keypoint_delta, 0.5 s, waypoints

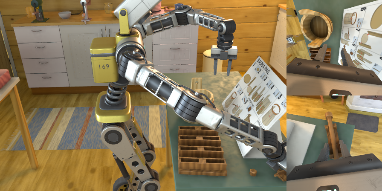R 515 754 784, 59 79 19, 39 -7 -92, 34. L 343 525 1181, 0 100 0, 97 0 -23, 46. Base. Camera 1581, -2 47 88, 100 4 0

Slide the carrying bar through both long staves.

R500499500513499469487503531 L500500500500500500500500500 B500500500
